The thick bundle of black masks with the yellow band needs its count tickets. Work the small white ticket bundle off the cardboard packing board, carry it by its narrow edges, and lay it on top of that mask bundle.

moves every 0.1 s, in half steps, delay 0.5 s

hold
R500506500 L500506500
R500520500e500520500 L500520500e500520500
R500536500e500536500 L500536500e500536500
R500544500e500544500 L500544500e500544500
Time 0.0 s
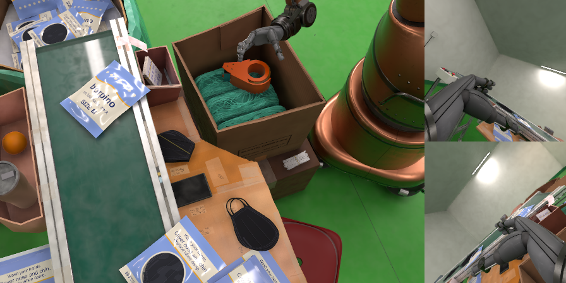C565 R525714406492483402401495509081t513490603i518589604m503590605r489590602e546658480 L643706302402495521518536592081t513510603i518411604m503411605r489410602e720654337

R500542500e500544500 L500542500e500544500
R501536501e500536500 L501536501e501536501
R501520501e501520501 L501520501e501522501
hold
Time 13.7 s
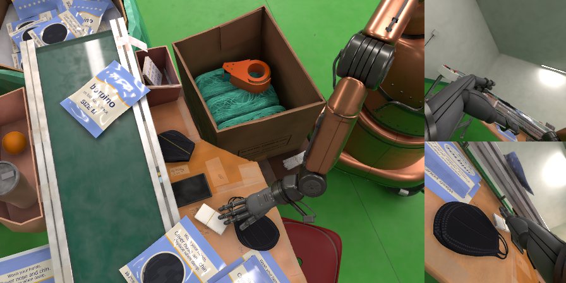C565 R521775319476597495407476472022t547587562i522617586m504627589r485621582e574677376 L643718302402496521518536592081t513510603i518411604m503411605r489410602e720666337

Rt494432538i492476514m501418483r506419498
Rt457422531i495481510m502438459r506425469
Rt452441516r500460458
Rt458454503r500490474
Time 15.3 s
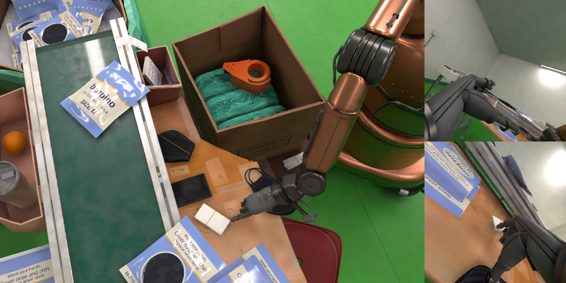C565 R521772319478598495407478472073t493477594i513589604m505537563r492534555e573675376 L644718302402495521517536592081t513510603i518411604m503411605r489410602e720666337

Rt525519510
Rt524519509
Rt522518507
Rt519516506
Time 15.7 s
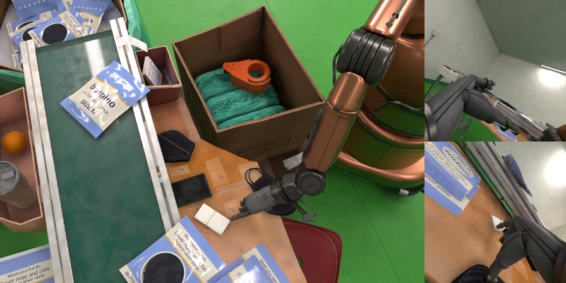C565 R521772319478598496407478471073t498477595i513589604m505537563r492534555e573675376 L644717302402495521518536591081t513510603i518411604m503411605r489410602e720666337

hold
Rt510513503
Rt506512503
Rt503512503
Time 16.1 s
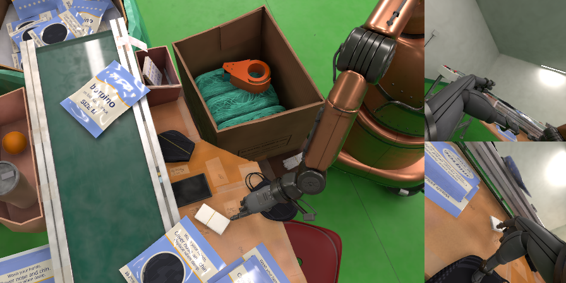C565 R521771319479598495407479471067t513484600i513589604m505537563r492534555e573674377 L644717303402495521517536591081t513510603i518411604m503411605r489410602e720666337

Rt500512503
R500528503t499512503
R499518501500502508500t498513503
R494508500500502511500t497513503
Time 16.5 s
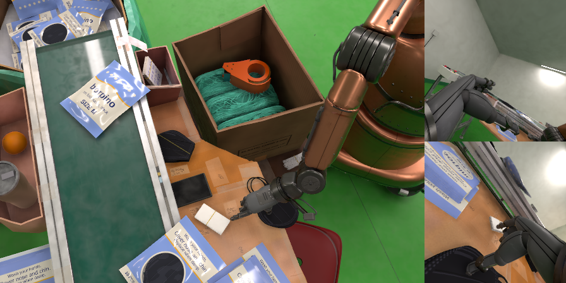C565 R521771319480598494407479471063t521487602i513589604m505537563r492534555e573674377 L644717303402495521517536591081t513510603i518411604m503411605r489410602e720666337

R487504495498500516500
R483504491497500514500t497507502
R482504487497500514500t498503501
R479502484497500514500t498500500
R481502480497500511500t500498500
R479502478497500511500t501497500
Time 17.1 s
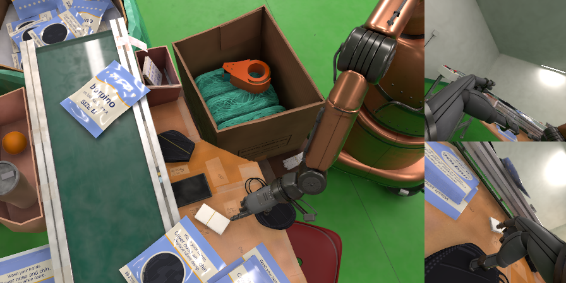C565 R520770318476597494407475471055t519496603i513589604m505537563r492534555e573674376 L644718302402495521518536592081t513510603i518411604m503411605r489410602e720666337

R482502476497500511500t501496499
R484504474498500510500t502495499
R484504474497500508500t501495499
R485504476497500508500t501496499
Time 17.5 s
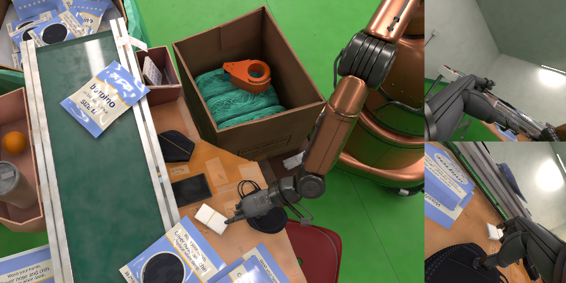C565 R516769315469595492410468472054t515497604i513589604m505537563r492534555e574679375 L643718302402495521518536592081t513510603i518411604m503411605r489410602e720666337

R486504477497500508500
R488504481t501499499
R493504490498502504500
Rt502499500
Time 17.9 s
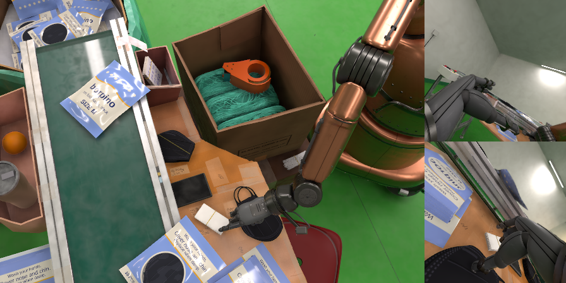C565 R512768309463592490412462472059t515491603i513589604m505537563r492534555e575685375 L644718302402495521518536592081t513510603i518411604m503411605r489410602e720666337

Rt501500500
hold
Rt501501500
Rt502502500
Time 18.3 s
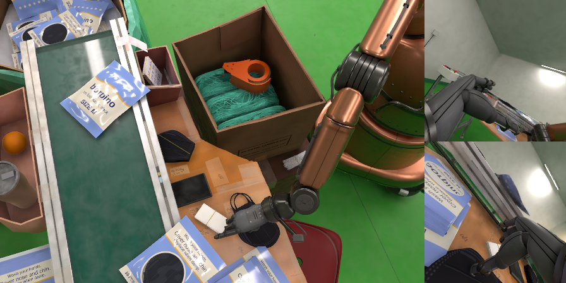C565 R509768306460591490413459473062t515489602i513589604m505537563r492534555e576692375 L643718302402496521518536592081t513510603i518411604m503411605r489410602e720666337

hold
Rt501502500
Rt499501500
hold
Rt498501500
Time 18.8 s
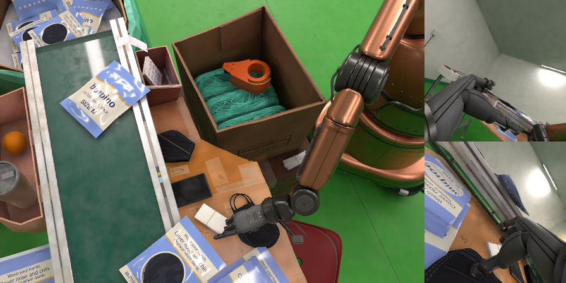C565 R509768306460591489413458474061t515489602i513589604m505537563r492534555e577693375 L643718302402495521518536592081t513510603i518411604m503411605r489410602e720666337

Rt501500500
Rt498500500
Rt502500500
Rt499501500
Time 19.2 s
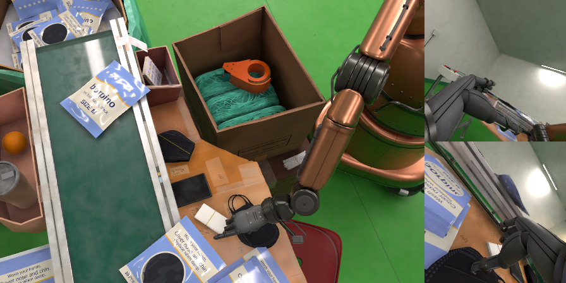C565 R509768305459591489413458474059t514491602i513589604m505537563r492534555e577693375 L643718302402495521518536592081t513510603i518411604m503411605r489410602e720666337

Rt502501500
Rt499501500
Rt502501500
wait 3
Rt498501500
hold
hold
R500502500t502500500
Rt499500500
Rt502499500
Rt499500500
Rt502499500
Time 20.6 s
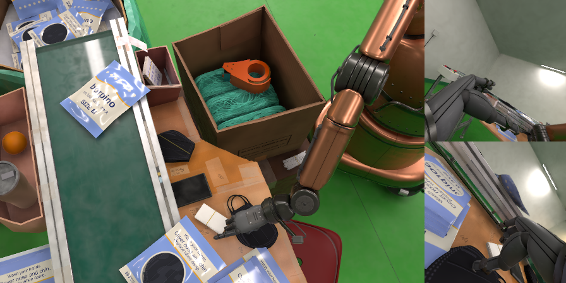C565 R509768305459591489413458474056t515494602i513589604m505537563r492534555e577693375 L643718302402495521518536592081t513510603i518411604m503411605r489410602e720666337

Rt499500500
R500498500t502499500
R499486501t499500500
R497476503499498499500t501499500
R496472507495494491500t497497501
R493476513490490484500t498496501
R487484518488488478500t496497501
R484494521486486474500t500499500
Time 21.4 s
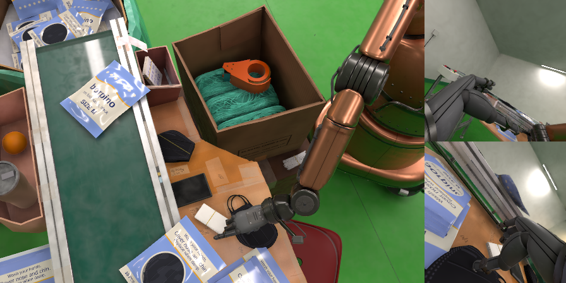C565 R509767306459591490413458474057t516494602i513589604m505537563r492534555e577692375 L643718302402496521518536592081t513510603i518411604m503411605r489410602e720666337

R484498524487484471500t500499500
R485498522487484471500t501500500
R483500522485486473500
R481504521485486473500
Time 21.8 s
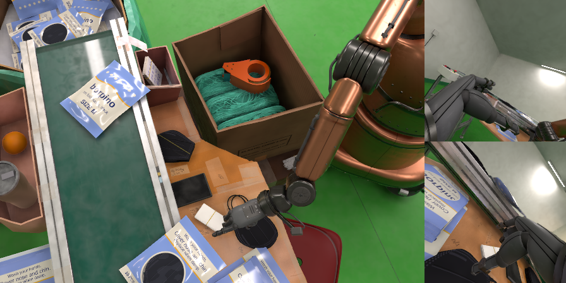C565 R508763308470593481411465470061t513490603i513589604m505537563r492534555e572680377 L643718302402495521518536592081t513510603i518411604m503411605r489410602e720666337

R477510522487484471500
R473512521486484474500
R471516519486486477500
R473514518488488478500
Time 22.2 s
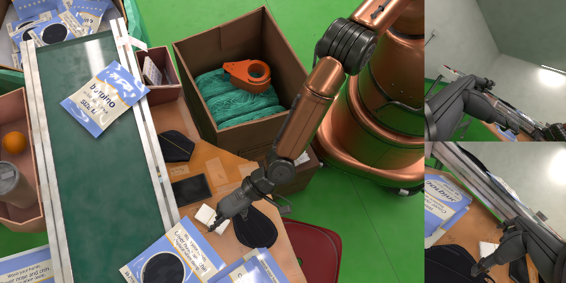C565 R505762312492595469409480463061t513490603i513589604m505537563r492534555e562674385 L643718302402495521518536592081t513510603i518411604m503411605r489410602e720666337

R480512514492490483500
R487508510493494487500
R493504504
hold
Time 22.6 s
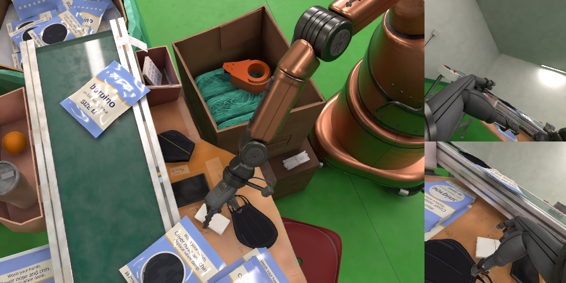C565 R500765316514591460411493454061t513490603i513589604m505537563r492534555e552680396 L643718302402496521518536592081t513510603i518411604m503411605r489410602e720666337

hold
hold
hold
hold
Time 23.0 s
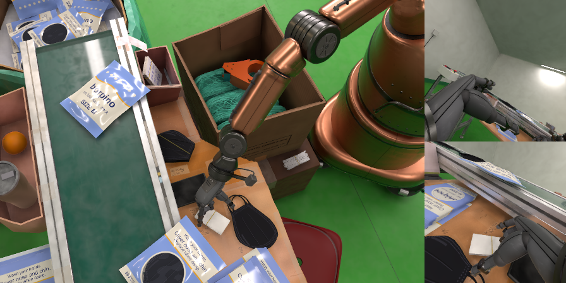C565 R497767318525587457414500450061t513489603i513589604m505537563r492534555e551687399 L643718302402496521518536592081t513510603i518411604m503411605r489410602e720666337

hold
R501498501500498500500
hold
hold
R500500500
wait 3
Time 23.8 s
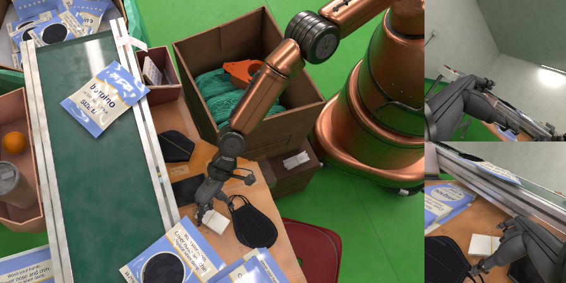C565 R497767318525587457414499449061t513489603i513589604m505537563r492534555e550687399 L643718302402496521518536592081t513510603i518411604m503411605r489410602e720666337

hold
hold
hold
hold
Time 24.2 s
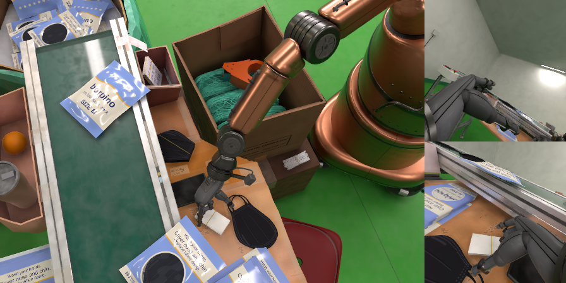C565 R497767318525587457414499449061t513489603i513589604m505537563r492534555e551687399 L643718302402496521518536592081t513510603i518411604m503411605r489410602e720666337

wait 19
R500500500t500508502i500492502
R496504498499502499500t500519504i500481504m501500499r500500499
R494508497t500508502i500492502m501500500r500499500
R496510496t500521501i500480501m500500498r500500499
R494510497t500499500i500500499m500499500r500500501
R496508498t500517500i501483500m500500498r500501498
R496508498t500489498i500513498m500500501r500500501
R496510498
R499512499
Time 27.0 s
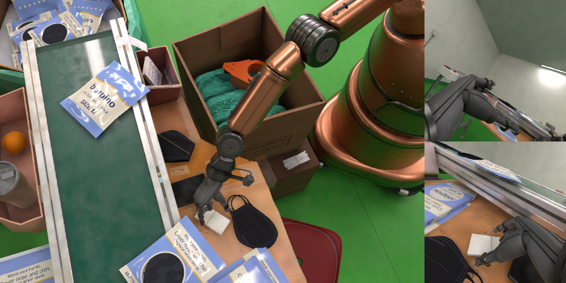C565 R496768317525587457414500450039t513504606i513574607m505537562r492533555e552691398 L643718302402496521518536592081t513510603i518411604m503411605r489410602e720666337

R499510499500502500500
R500508500
R500508500
R500510500
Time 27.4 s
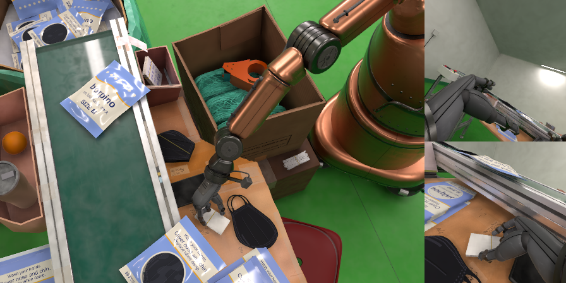C565 R495770317525586456414500450040t513504606i513576606m505537562r492534555e554696397 L643718302402496521518536592081t513510603i518411604m503411605r489410602e720666337

R500510500
R501498501
R503498500
Rt499500500
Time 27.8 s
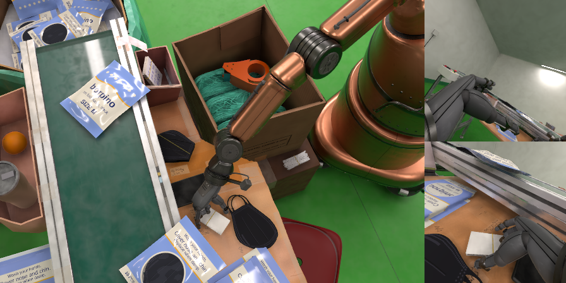C565 R495773316525586456413500451049t513498605i513581605m505537562r492534556e555699397 L643718302402496521518536592081t513510603i518411604m503411605r489410602e720666337

hold
hold
hold
Rt500505500i500494500
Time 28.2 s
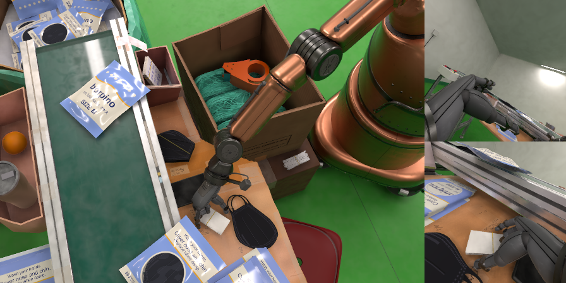C565 R495773316525586456413500451049t513497605i513581605m505537562r492534556e555699397 L643718302402496521518536592081t513510603i518411604m503411605r489410602e720666337

hold
Ri500494500
Rt499505500i499494500
Rt499505500i500494500
Ri500494500
Rt499504500i500494500
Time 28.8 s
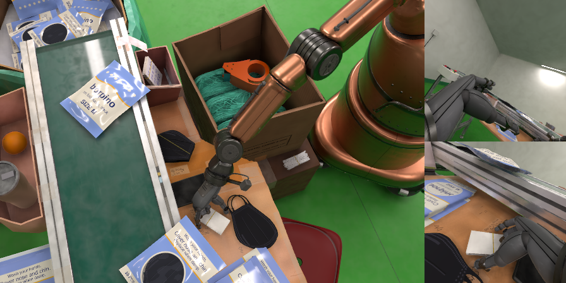C565 R495773316525586456413500451044t513500605i513577605m505537562r492534556e555700397 L643718302402496521518536592081t513510603i518411604m503411605r489410602e720666337

Ri500494500
Rt500504500i500495500
Rt500504500i500495500
Rr500500499
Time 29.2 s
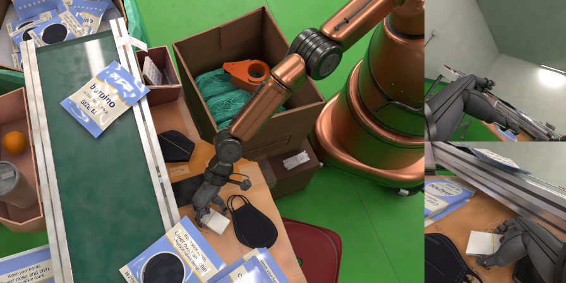C565 R495773316525586456413500451037t513504605i513570605m505537562r492534556e555699397 L643718302402496521518536592081t513510603i518411604m503411605r489410602e720666337

Rt500511500i501489499m500500498r500500498
Rt501519498i502481496m500500497r500500497
Rt501520498i502481496
Rt500522496i502480495m500500497r500500498
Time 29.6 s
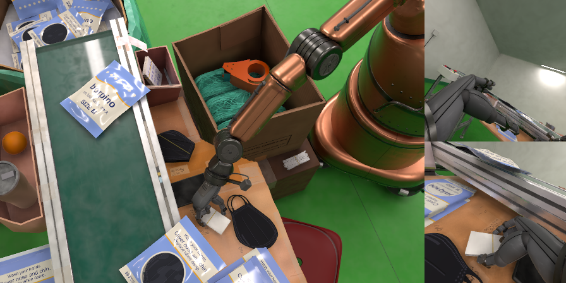C565 R495773316525586456413500451032t513506605i513566605m505537562r492534556e555699397 L643718302402496521518536592081t513510603i518411604m503411605r489410602e720666337

Rr500500498
Rm500500497r500500498
Rr500500498
hold
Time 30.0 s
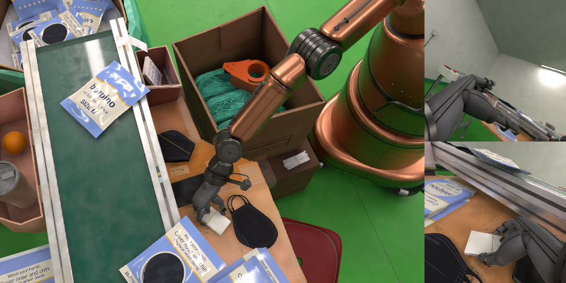C565 R495773316525586456413500451030t513508605i513563605m505537560r492534553e555699397 L643718302402495521518536592081t513510603i518411604m503411605r489410602e720666337

R501498501m500500498r500500498
R506488506
R511476512499506499500
R512464522499516499500t501521497m500501498r500501498
R509462533500522500500
R503468538501528501500
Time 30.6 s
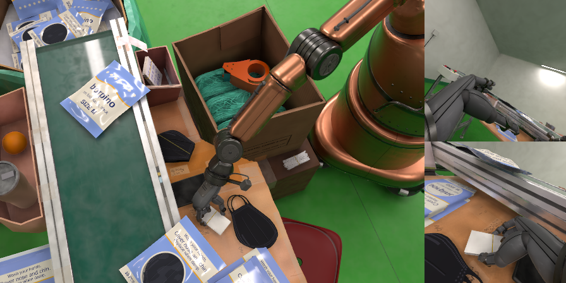C565 R495773316525586456413500451029t513509604i513564605m505537556r492534550e555699397 L643718302402495521518536592081t513510603i518411604m503411605r489410602e720666337

R499476542500532500500
R493482542500534500500r500501499
R488488542500534500500
R486494541500536500500
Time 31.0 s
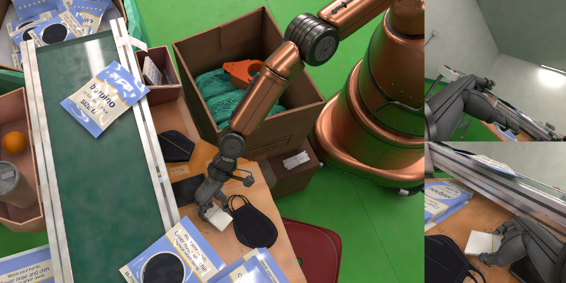C565 R497767320522586454409500457029t513509604i512563605m505537554r492534548e548682402 L643718302402495521518536592081t513510603i518411604m503411605r489410602e720666337

R485496542500536500500
R483496541500534500500
R482496539500534500500
R483498541501534499500
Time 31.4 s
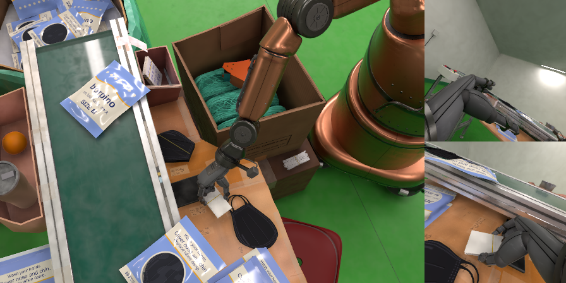C565 R496763328510586451402500480029t513509604i512563605m505538553r492535547e545674409 L643718302402495521518536592081t513510603i518411604m503411605r489410602e720666337

R483498541501534499500
R483496541500534500500e497498506
R482494539500534500500
R482496539500536500500
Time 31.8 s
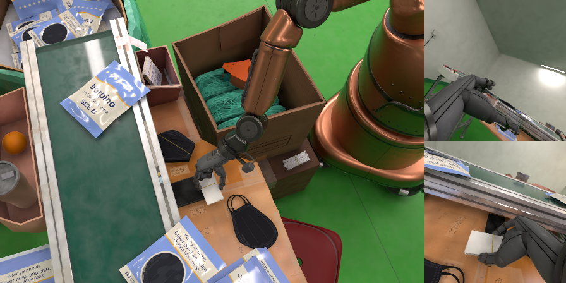C565 R492762337497586450400500506029t513509604i512563605m505538553r492536547e544671411 L643718302402496521518536592081t513510603i518411604m503411605r489410602e720666337

R483496541501536501500
R482500542501534501500
R478502546500534500500
R478508552500534500500
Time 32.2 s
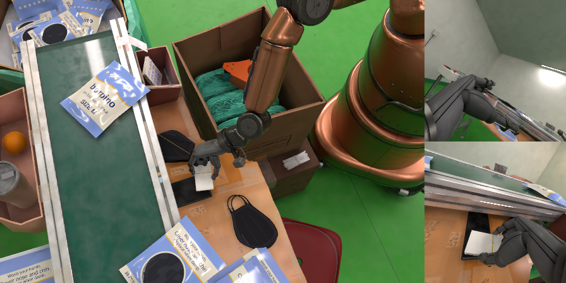C565 R488761346485587452405501532029t513509604i512563605m505538553r492536547e544670411 L643718302402495521518536592081t513510603i518411604m503411605r489410602e720666337

R475512555500532500500
R469514549500526500500
R465512539501520501500
R464510526501512501500
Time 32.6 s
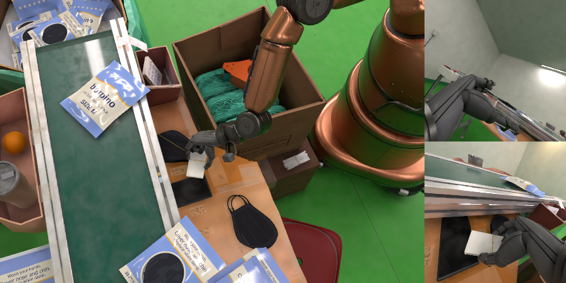C565 R483761355473587458417500555029t513509604i512563605m505538553r492536547e544671411 L643718302402496521518536592081t513510603i518411604m503411605r489410602e720666337

R463506516500506500500
R463504508
R469502502
hold
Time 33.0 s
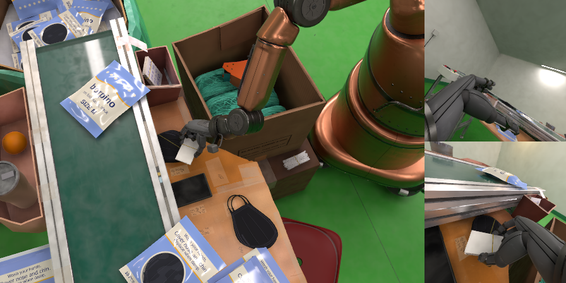C565 R477764366464587465430501572029t513509604i512563605m505538553r492536547e543675412 L643718302402496521518536592081t513510603i518411604m503411605r489410602e720666337

hold
R500498500
hold
R499500499
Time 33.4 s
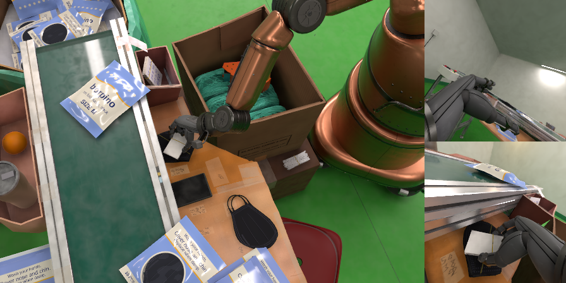C565 R469766369463587467434500575029t513509604i512563605m505538553r492536547e543681412 L643718302402496521518536592081t513510603i518411604m503411605r489410602e720666337

R497500497
R496504496
R497508497
R499508499
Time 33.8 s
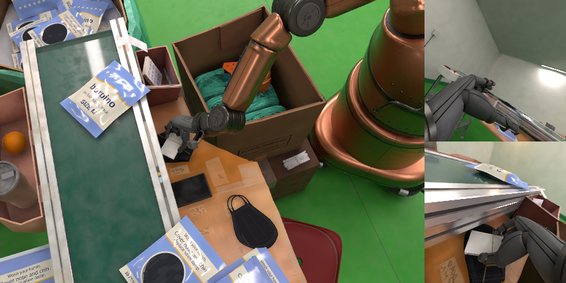C565 R467766369463587467434500575029t513509604i512563605m505538553r492536547e543681412 L643718302402496521518536592081t513510603i518411604m503411605r489410602e720666337

R499508499
R500508500
R500498500
hold
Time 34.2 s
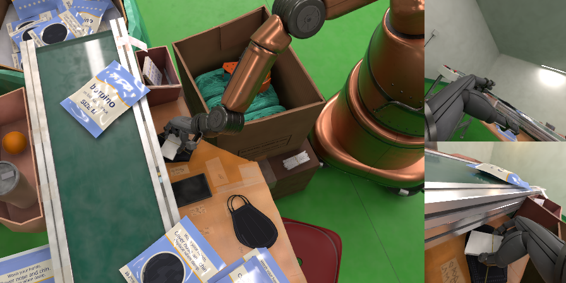C565 R467767369463587467434500575029t513509604i512563605m505538553r492536547e543683412 L643718302402496521518536592081t513510603i518411604m503411605r489410602e720666337

R500500500
hold
hold
hold
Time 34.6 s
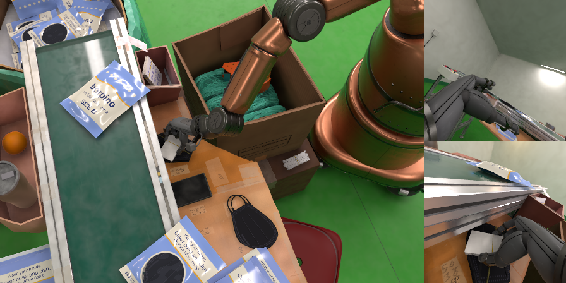C565 R466767368463587467434500575029t513509604i512563605m505538553r492536547e544684411 L643718302402495521518536592081t513510603i518411604m503411605r489410602e720666337

Rt500519498i502482496r500501500
Rt500509500i501492499
R501498501t500499500i500501500r500499500
Rt500498500i500503500r500499500
Rt500496500i500504500
Rt500490500i500513500m500499503r500499503
Rt500493500m500500505r500499504
Rt500497500i501508500m500500505r500499506
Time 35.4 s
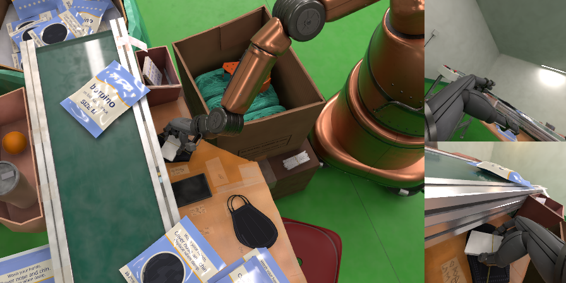C565 R466767368463587467434500575030t513508605i512564605m505538553r492536547e543684412 L643718302402496521518536592081t513510603i518411604m503411605r489410602e720666337

Rt500502500m500500505r500499505
R500498500m500499504r500500504
Rm500499504r500500503
R500496500
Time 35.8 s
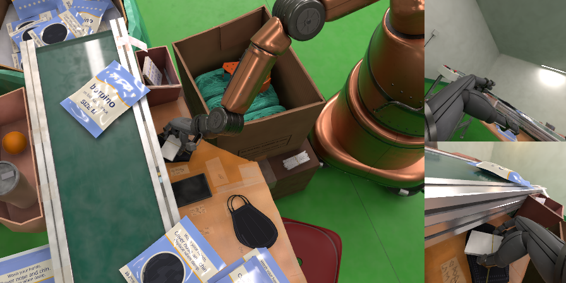C565 R467767369463587467434500575042t513501605i512573605m505537555r492535548e543684412 L643718302402496521518536592081t513510603i518411604m503411605r489410602e720666337

R500494500
R503484500
R508474503
R517464506
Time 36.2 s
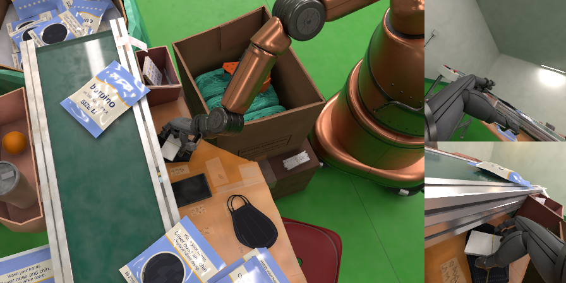C565 R467767368463587467434500575043t513501605i513578605m505537561r492534554e543684412 L643718302402496521518536592081t513510603i518411604m503411605r489410602e720666337

R528458509
R544452514
R559448518
R566448520
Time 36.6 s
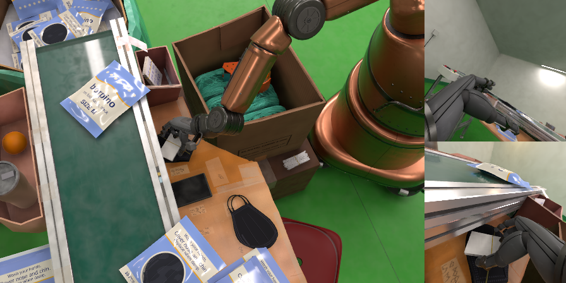C565 R467765368463587467434500575043t513501605i513578605m505536562r492534555e543680412 L643718302402496521518536592081t513510603i518411604m503411605r489410602e720666337

R562452518
R548462515
R535472511
R520484506500502500500
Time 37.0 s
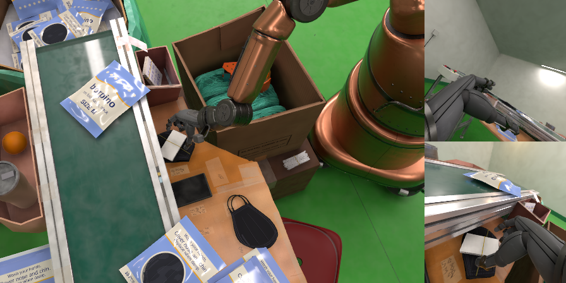C565 R474756371463587467434500575043t513501605i513578605m505536562r492534555e543665416 L643718302402496521518536592081t513510603i518411604m503411605r489410602e720666337

hold
hold
R500500500
hold
